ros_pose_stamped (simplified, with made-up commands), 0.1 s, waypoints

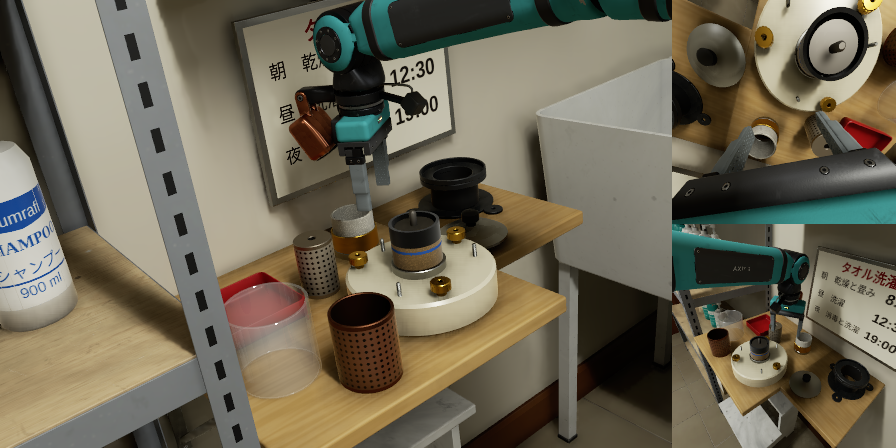R 809 39 137, 1 0 -100, -50 87 0, 86. Camera 59 667 518, 74 -54 -40, -64 -75 -16
pose: {position: {x: 0.8087, y: 0.0395, z: 0.1372}, orientation: {x: -0.260, y: 0.966, z: -0.001, w: 0.003}}
gripper: {position: 0.0857}

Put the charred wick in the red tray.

pose: {position: {x: 0.7163, y: 0.0621, z: 0.1579}, orientation: {x: -0.001, y: 1.000, z: -0.002, w: 0.001}}
